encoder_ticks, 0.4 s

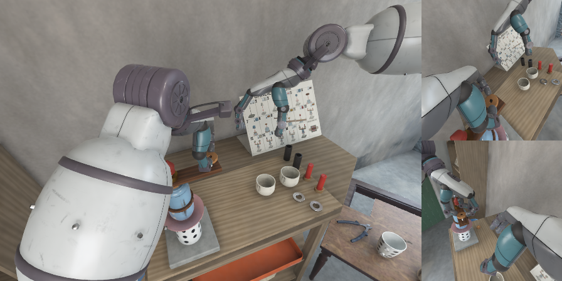R joints 108 63 -93 103 108 -49 14, 689 -213 347, -20 38 -90, 88 47 0, 88, tips 21 3 153, 34 112 154, 9 112 154. L joints 72 22 -43 104 57 -91 19, 692 -37 328, -9 -6 -99, -75 66 3, 17, tips 25 -32 134, 26 -83 136, 9 -54 83. Torso joints 534. Camera 374 142 652, 69 -41 -59, -57 -82 -10
3281,2768,986,3223,3275,1496,2209,88,21,3,153,34,112,154,9,112,154,2869,2301,1560,3228,2698,1018,2260,17,25,-32,134,26,-83,136,9,-54,83,534

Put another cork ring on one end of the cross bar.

3281,2768,986,3223,3275,1496,2210,89,21,3,153,34,112,154,9,112,154,2866,2302,1557,3229,2694,1020,2259,2,24,-33,132,26,-80,134,9,-54,83,534
